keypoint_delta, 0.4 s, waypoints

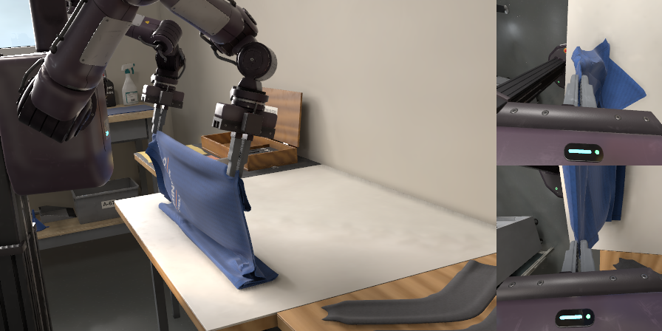R -44 252 1061, -27 96 -11, 88 30 37, 4. L -283 251 1634, -27 96 -11, 88 29 38, 3. Base. Camera 1307, -2 22 97, 100 8 0

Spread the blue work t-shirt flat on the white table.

R517520508505502501497499498 L518521508495498498503500502 B500500500
